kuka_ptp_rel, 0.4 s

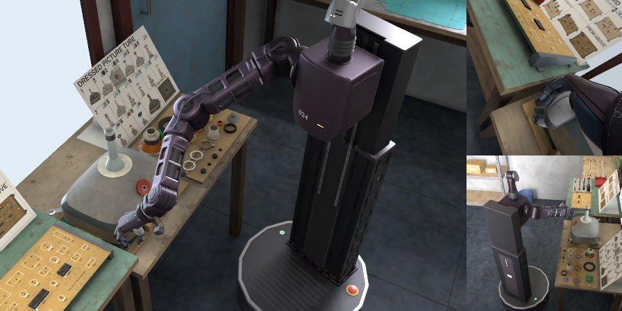R joints 62 26 -90 60 -148 64 -85, 615 -205 781, 1 0 -100, 77 -64 1, 29, tips 12 18 105, 20 59 105, 5 59 105, -9 34 55, -18 32 50. Torso joints 692. Base. Camera 1081 662 2067, -51 -51 -70, -73 68 3

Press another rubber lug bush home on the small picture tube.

PTP_REL {A1 -0.32, A2 -0.48, A3 -0.12, A4 -1.20, A5 -0.02, A6 -0.81, A7 -0.10}
GRIP(30.1)
